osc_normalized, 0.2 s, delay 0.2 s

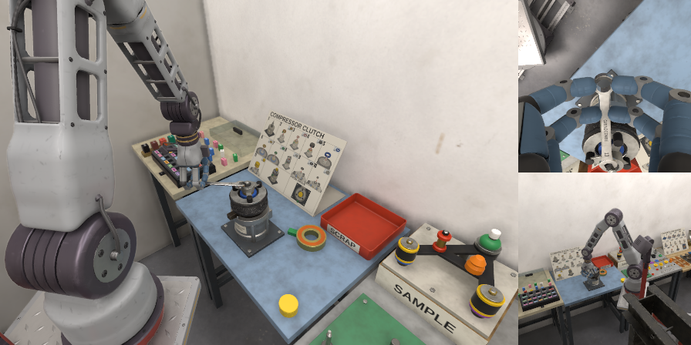R 652 -52 208, 0 0 -100, 100 -4 0, 13, tips 18 -15 130, 18 14 130, -18 11 130, -18 -11 130. Base. Camera -16 -313 709, 82 9 -56, 7 -100 -6

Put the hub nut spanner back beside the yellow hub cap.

[-0.031, -0.007, 0.081, 0.000, 0.000, 0.000, 1.00, 0.000, 0.000, 0.000, 0.000, 0.000, 0.000, 0.000, 0.000, 0.000, 0.000, 0.000, 0.000, 0.000, 0.000, 0.000]
